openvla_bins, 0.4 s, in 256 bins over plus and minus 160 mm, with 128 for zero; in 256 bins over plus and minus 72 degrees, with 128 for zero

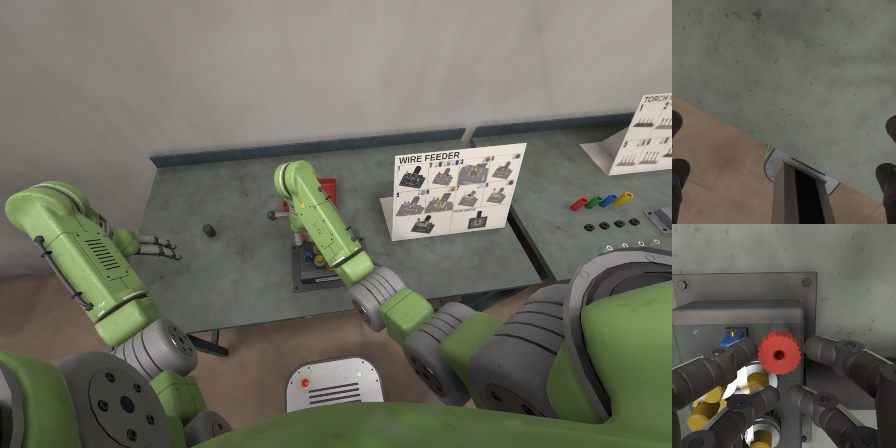R -91 35 802, -1 53 85, -14 -84 52, 29, tips 18 -24 145, 18 21 146, -18 9 146, -18 -11 146. L -473 108 652, 0 53 85, 80 -51 32, 126, tips 18 74 147, 18 -74 147, -18 -74 147, -18 74 147. Base. Head -8 58. Camera 830, 0 -53 -85

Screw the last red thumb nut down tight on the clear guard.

129 128 127 128 128 128 78 128 129 129 128 127 129 128 135 129 128 124 128 128 128 128 128 128 128 255 128 128 128 128 128 128 128 128 128 128 128 128 128 128 128 128 128
